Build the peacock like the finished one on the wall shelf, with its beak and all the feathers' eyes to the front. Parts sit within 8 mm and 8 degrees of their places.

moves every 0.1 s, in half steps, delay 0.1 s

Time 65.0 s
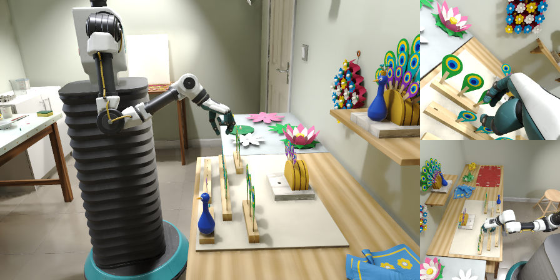C521 R507597528509599493600491501019t514530625i524564626m506564625r490540566l479539559e405578515

hold
R501502502
hold
hold
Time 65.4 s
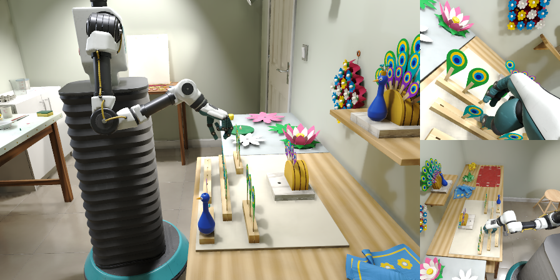C521 R506600527509600496600491501019t514530625i524564626m506564625r490540566l479539559e402577513

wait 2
R502498504
hold
R502498504
hold
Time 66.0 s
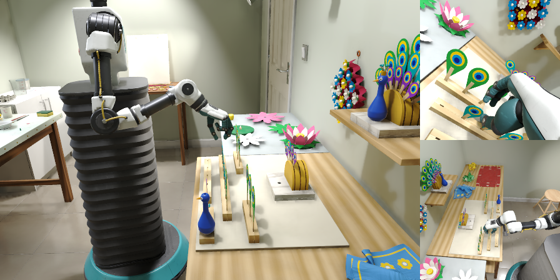C521 R506600528509600496600491501019t514530625i524564626m506564625r490540566l479539559e403577513

hold
R504520507499500503500t501504500i500497500m500498501
R507542510499502503500t501506500i500494500m500496501
R507550510499502503500t500506500m500495500
R505538506t500506500i500494500m500494500
